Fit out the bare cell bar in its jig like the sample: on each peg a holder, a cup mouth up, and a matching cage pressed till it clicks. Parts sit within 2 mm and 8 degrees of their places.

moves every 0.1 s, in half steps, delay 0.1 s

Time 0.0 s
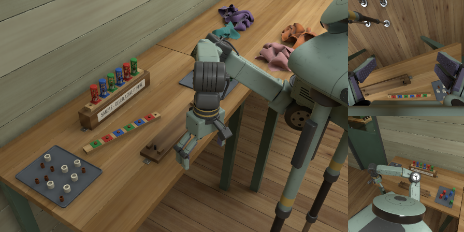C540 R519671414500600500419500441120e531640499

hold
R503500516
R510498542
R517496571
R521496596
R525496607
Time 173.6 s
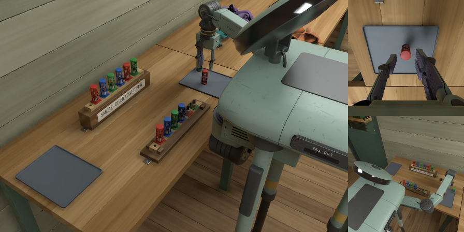C540 R534701580500600500416500554042e591659513

R500536500
R499534499
R500528500
R501516501
R500506500
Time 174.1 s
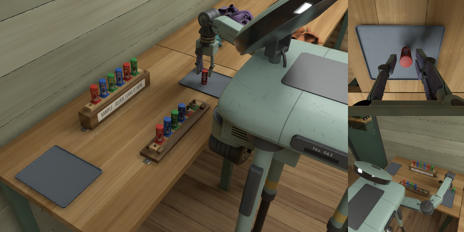C540 R534709580500600500416500554042e593663513

hold
R500500500500498500474
R500500500
R500500500500500500500
hold
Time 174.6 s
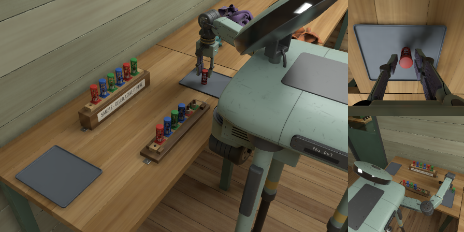C540 R534709580500600500416500554030e593663513

hold
hold
R499498499
R498482493
R495464485
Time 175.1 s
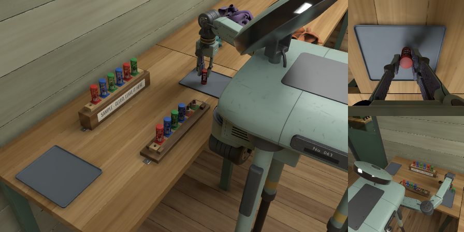C540 R534708580500600500416500554025e593663513

R486456458
R477458430
R470458408
R471462401
R472470405
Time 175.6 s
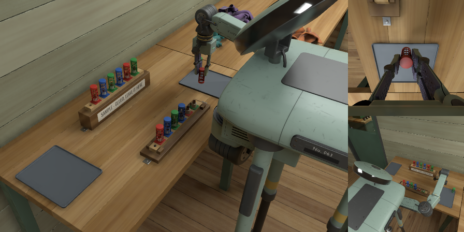C540 R528697562500600501416499554025e598656507

R473476416
R480484439
R487490461
R490492469
R487490461
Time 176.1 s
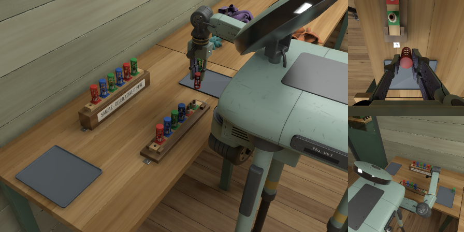C540 R523693547500600500416500554025e600653504

R481484440
R475482421
R471482412e502472483
R470484411
R471490412
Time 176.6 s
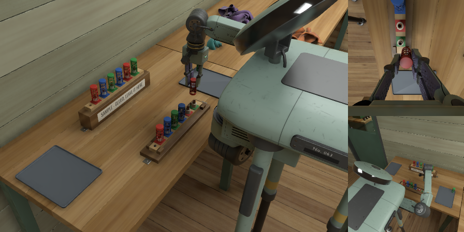C540 R517688527500600501416500554025e601647500

R478502426e496500504
R483516450e498514511
R490526475
R497520492
hold
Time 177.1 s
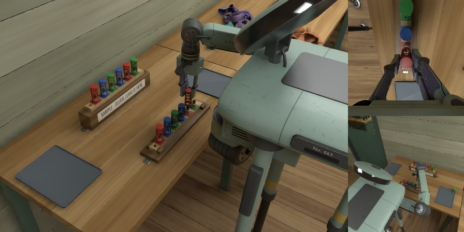C540 R513692516500600500416500554025e601649501

hold
hold
R500502500
R501506501
R501510501
R500512500
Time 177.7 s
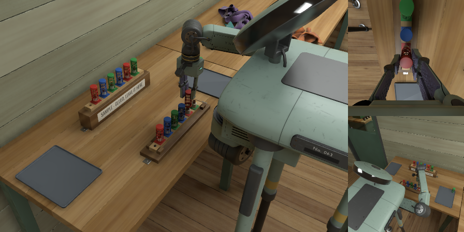C540 R514693516500600500416500554025e601650501

R500512500
R500510500
R500510500
R500510500
R500510500
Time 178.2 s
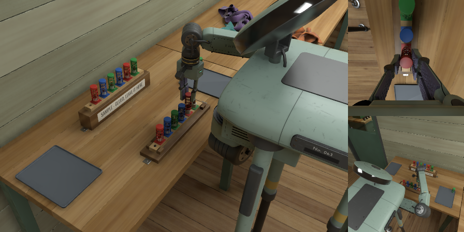C540 R514696516500600500416500554025e601651502

R500510500
R500512500
R500512500
R500510500
R500510500
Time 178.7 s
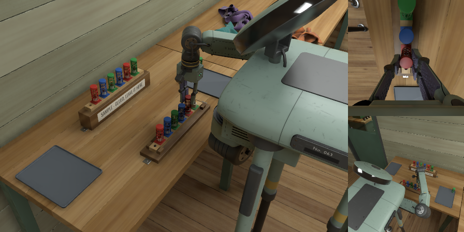C540 R513699516500600500416500554025e602652502

R500510500
R500510500
R500510500
R500510500
R500514500
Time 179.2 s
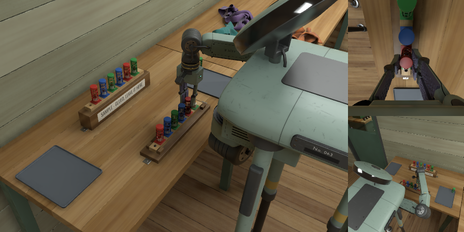C540 R514700516500600500416500554025e602653502

R500518500
R500520500
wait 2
R500510500
R500504500500500500513
hold
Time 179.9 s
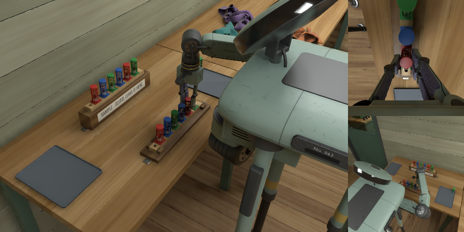C540 R514701516500600500416500554025e602653502

hold
R500500500
hold
hold
R500496500
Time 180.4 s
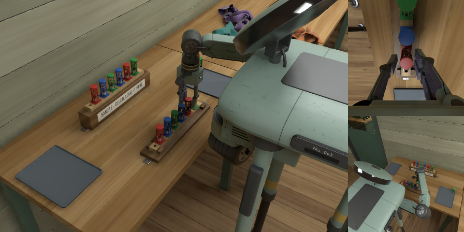C540 R514701516500600500416500554038e602653502

R500476500
R499458501500500500504
R500452506
R502460515
R506472541
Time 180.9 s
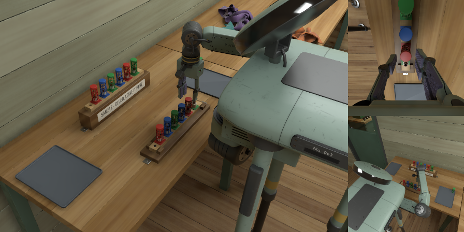C540 R514692517500600500416499554042e601650502

R512480567e493498505
R517488591e489502509
R518494602
R517500607
R518502608
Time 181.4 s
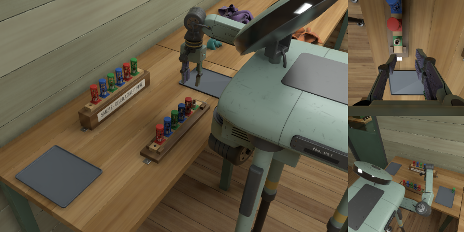C540 R518689540500600499416500554042e598652505

R518504605
R520504609
R520506607
R518506605
R518508605
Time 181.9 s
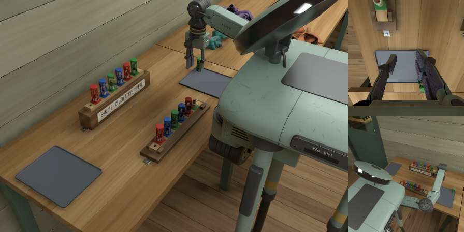C540 R523690567500600499416500554042e589655512

R517508604
R515510600
R516510598
R516512593
R515514588
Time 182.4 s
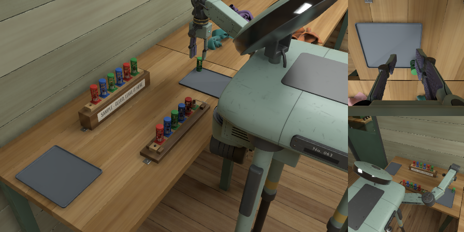C540 R527692593499600499416500554042e574657521

R511520583
R511526574
R507530549
R504530522
R502520510
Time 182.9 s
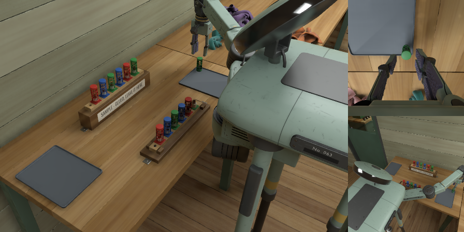C540 R530698608499600500416500554042e560660526

R500508503501500499500
hold
hold
R501508501
R500518500
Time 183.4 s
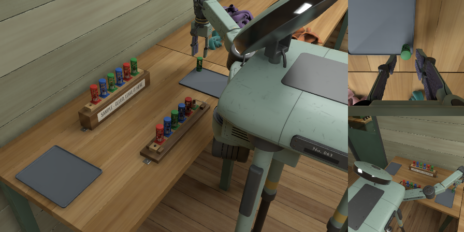C540 R530700608500600500416500554042e560660526

R500530500
R500534500
R500536500
R500530500
R500516500
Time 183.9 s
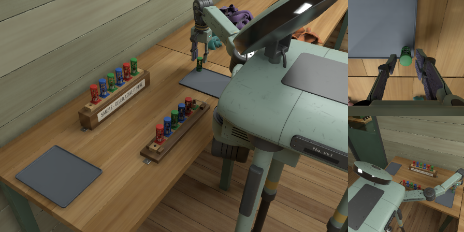C540 R530708608500600500416500554042e563665526

hold
hold
R500500500500500500474
hold
hold
hold
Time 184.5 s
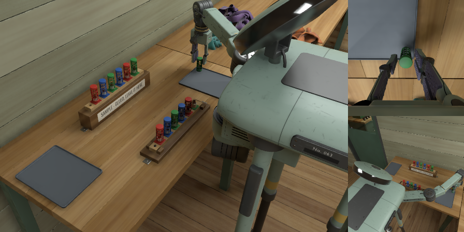C540 R530709608500600500416500554032e564665526

hold
hold
R499498499
R498484493
R498468482
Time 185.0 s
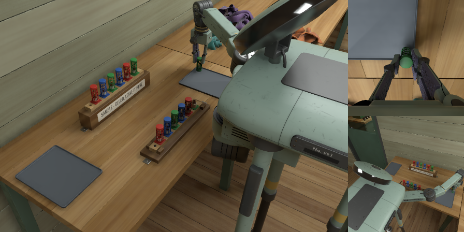C540 R530708608500600500416500554025e564664526

R496458453
R493458424
R491462400
R489466390
R487470389
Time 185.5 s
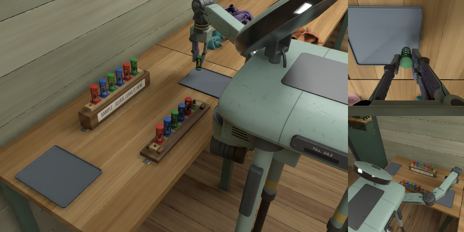C540 R528698591501600502416500554025e582659518

R487474394
R488480409
R491486433
R495490455
R497492468
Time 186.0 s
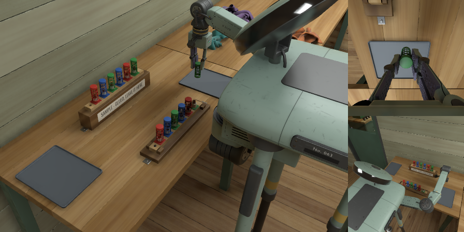C540 R525693568500600501416500554025e592656511

R495490455
R491488433
R488484411
R488482400e530482470
R489484399e528480469
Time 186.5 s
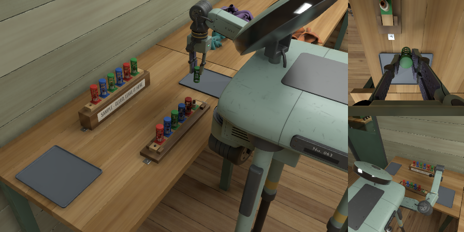C540 R523690551500600501416500554025e598653505

R489488401
R488496406
R489504420
R493516448
R496524475
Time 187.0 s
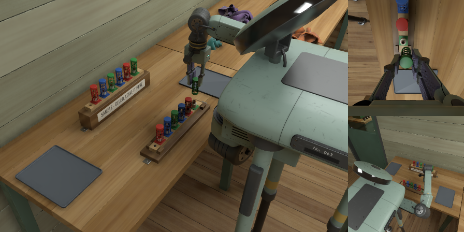C540 R520689528500600501416500554025e603651500

R498520490
hold
hold
hold
R500502500
R500506500
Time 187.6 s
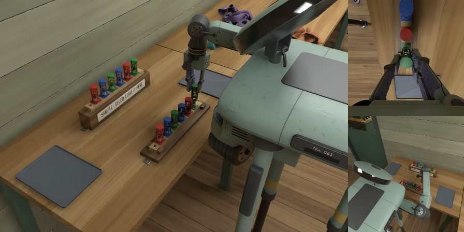C540 R520692526500600500416500554025e604652500

R500510500
R499510501
R500510500
R500510500
R500512500
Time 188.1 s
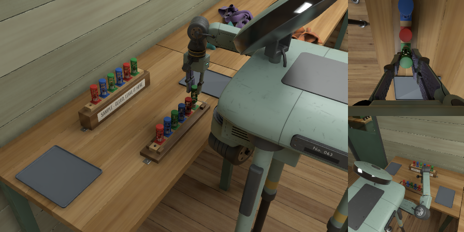C540 R520694526500600500416500554025e604653500

R500512500
R500510500
R500510500
R500510500
R500512500
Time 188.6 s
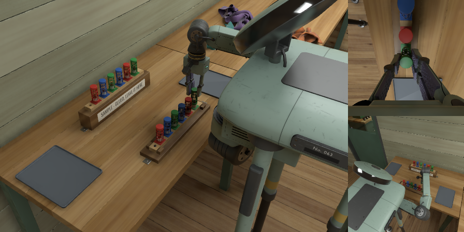C540 R520697526500600500416500554025e604654501

R499516501
R500512500
R500510500
R500510500
R500512500
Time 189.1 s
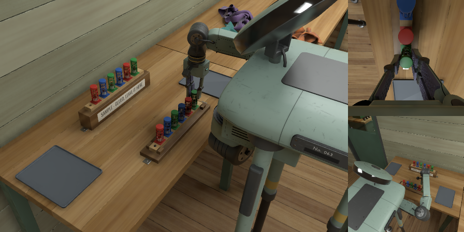C540 R520700526500600500416500554025e605656501

R500510500
R500514500
R500518500
R500520500
hold
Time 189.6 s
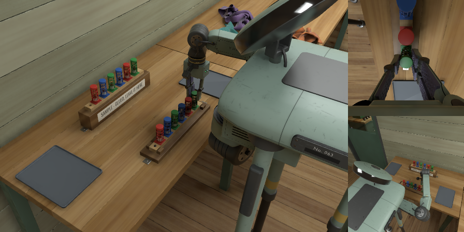C540 R520701526500600500416500554025e605657501

hold
R499512501
R499506501500500500513
R499504501
R500502500
hold
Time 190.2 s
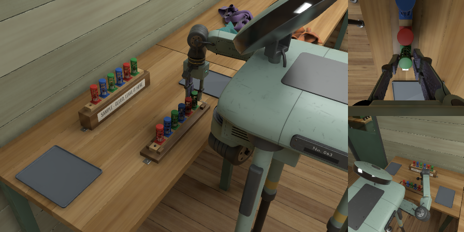C540 R520701526500600500416500554038e605657501

R500496500
R500478500e497482494
R500454500500500500540
R500432500500500500540
R502422504500500500540
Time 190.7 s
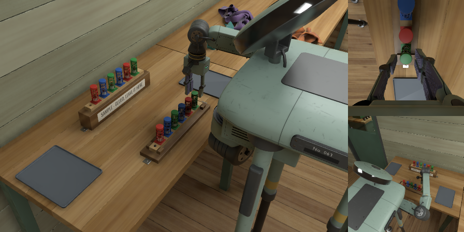C540 R520693526500600500416500554046e604652500

R506420511500500500540
R512422519500500500537
R522436536
R531454549
R532472551499500499500
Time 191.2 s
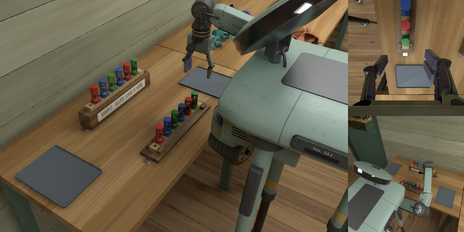C540 R524675533499600500416499554089e602647499

R526488540e499496499
R514496523
hold
R501500501
hold
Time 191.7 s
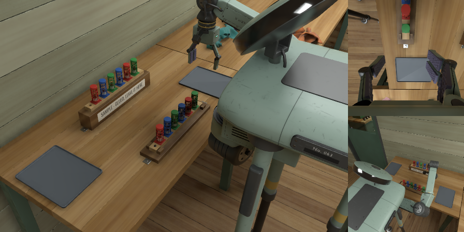C540 R528673539500600500416500554090e601646499

hold
hold
hold
hold
hold
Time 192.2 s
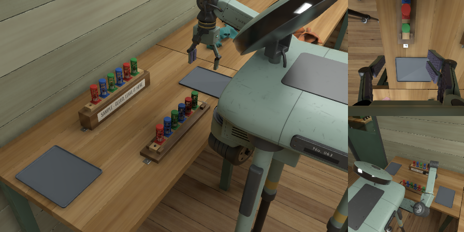C540 R528673539500600500416500554090e601646499

hold
hold
hold
hold
hold
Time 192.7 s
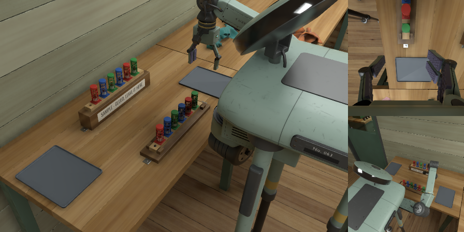C540 R528673539500600500416500554090e601646499

done
